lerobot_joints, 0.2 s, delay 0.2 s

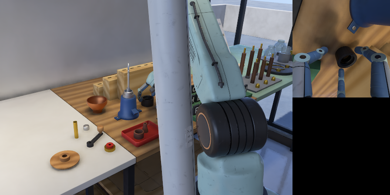R joints 30 35 92 31 31 -59, 526 -266 33, 32 3 -95, 94 9 32, 79, tips 0 -47 147, 41 23 147, -41 24 147. Torso joints 190. Base. Camera -306 468 552, 69 -59 -42, -64 -77 3
{"j1.pos": 30.0, "j2.pos": 35.2, "j3.pos": 92.0, "j4.pos": 31.0, "j5.pos": 31.3, "j6.pos": -59.2, "grip.pos": 55, "thumb_x.pos": 0.0, "thumb_y.pos": -47.1, "thumb_z.pos": 146.9, "index_x.pos": 41.3, "index_y.pos": 23.2, "index_z.pos": 147.1, "middle_x.pos": -41.1, "middle_y.pos": 23.8, "middle_z.pos": 146.9, "t1.pos": 189.8, "forward.pos": 0.0, "left.pos": 0.0, "turn_left.pos": 0.0}

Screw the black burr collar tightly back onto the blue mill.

{"j1.pos": 30.0, "j2.pos": 35.5, "j3.pos": 92.1, "j4.pos": 31.4, "j5.pos": 30.9, "j6.pos": -59.6, "grip.pos": 46, "thumb_x.pos": 0.0, "thumb_y.pos": -47.5, "thumb_z.pos": 146.8, "index_x.pos": 29.3, "index_y.pos": 17.2, "index_z.pos": 147.1, "middle_x.pos": -30.1, "middle_y.pos": 16.8, "middle_z.pos": 147.0, "t1.pos": 189.8, "forward.pos": 0.0, "left.pos": 0.0, "turn_left.pos": 0.0}
